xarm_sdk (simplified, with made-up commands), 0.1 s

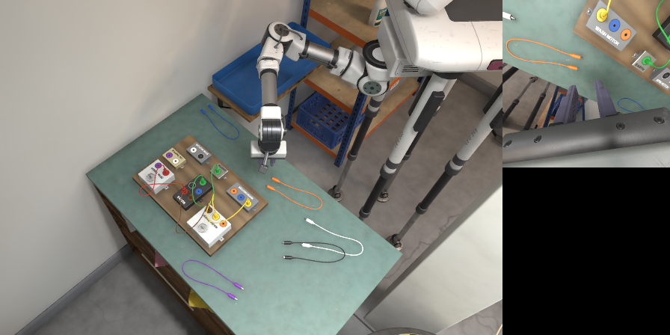R 624 241 197, 0 -16 -99, 100 -4 1, 28. Base. Camera 741 1018 1385, -5 -54 -84, -100 5 2
arm.set_servo_cartesian([623.8, 240.7, 197.4, 179.6, 9.2, 87.4])
arm.set_gripper_position(214)
base.move(0.0, 0.0, 0.0)

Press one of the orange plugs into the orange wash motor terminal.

arm.set_servo_cartesian([611.3, 235.6, 197.3, 179.5, 13.3, 104.4])
base.move(0.0, -0.1, 0.0)
